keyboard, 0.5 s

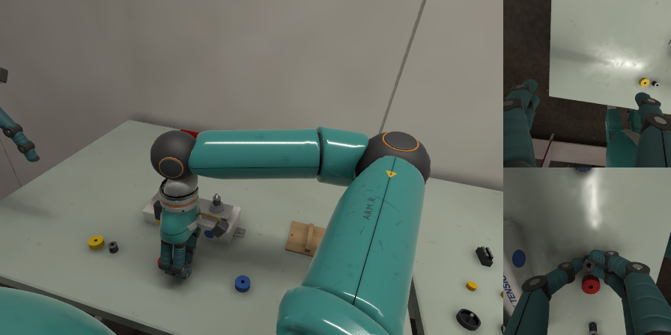R -96 463 369, -1 100 -1, -27 -1 -96, 8, tips 0 -13 145, 12 12 147, -12 12 147. L -456 302 477, 0 100 0, 99 0 -15, 126, tips 0 75 145, 12 -74 147, -12 -74 147. Base. Camera 482, 4 55 84, 100 -6 0

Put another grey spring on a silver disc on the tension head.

R> x8 thumb 0 8 -3 index 0 -7 -2 middle 0 -5 -2
